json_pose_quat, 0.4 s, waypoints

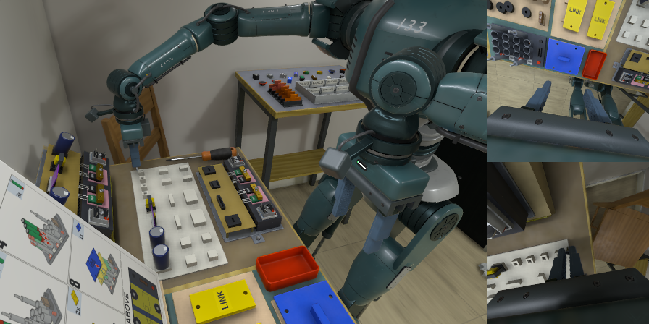R 599 -239 37, 0 0 -100, 0 -100 0, 8. L 329 274 216, 0 0 -100, 0 -100 0, 62. Base. Camera 609 520 534, -32 -76 -56, -94 35 6
{"right": {"position": [0.599, -0.239, 0.037], "rotation": [0.001, -1.000, -0.001, -0.002], "gripper": 0.008}, "left": {"position": [0.329, 0.274, 0.216], "rotation": [0.000, -1.000, -0.002, 0.001], "gripper": 0.062}, "base": [0.000, 0.000, 0.000]}

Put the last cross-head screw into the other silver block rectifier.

{"right": {"position": [0.597, -0.238, 0.060], "rotation": [0.000, -1.000, -0.002, 0.000], "gripper": 0.007}, "left": {"rotation": [0.001, -1.000, -0.003, 0.001]}}
